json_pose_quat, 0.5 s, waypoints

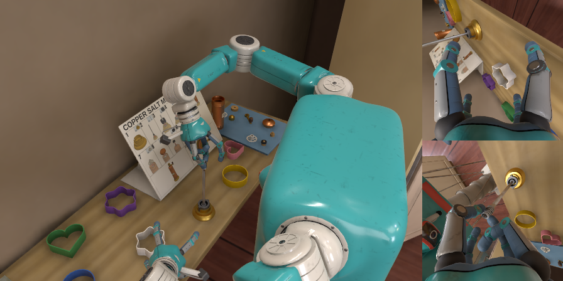R 336 -84 1027, -42 16 -89, 7 -98 -20, 9, tips 0 -26 123, -17 0 79, 0 -3 115, -43 0 123. L 339 144 910, 28 -77 -58, -66 28 -70, 126, tips 0 73 123, 73 0 123, 0 -73 123, -73 0 123. Base. Camera 56 627 1697, 28 -74 -62, -93 -36 1
{"right": {"position": [0.336, -0.084, 1.027], "rotation": [0.093, -0.971, -0.054, 0.212], "gripper": 0.009, "thumb": [0.000, -0.026, 0.123], "index": [-0.017, 0.000, 0.079], "middle": [0.000, -0.003, 0.115], "ring": [-0.043, 0.000, 0.123]}, "left": {"position": [0.339, 0.144, 0.910], "rotation": [0.046, 0.388, -0.798, 0.458], "gripper": 0.126, "thumb": [0.000, 0.073, 0.123], "index": [0.073, 0.000, 0.123], "middle": [0.000, -0.073, 0.123], "ring": [-0.073, 0.000, 0.123]}, "base": [0.000, 0.000, 0.000]}

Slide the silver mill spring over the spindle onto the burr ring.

{"right": {"position": [0.337, -0.084, 0.941], "gripper": 0.000, "thumb": [0.000, -0.014, 0.118], "middle": [0.000, -0.014, 0.106]}}
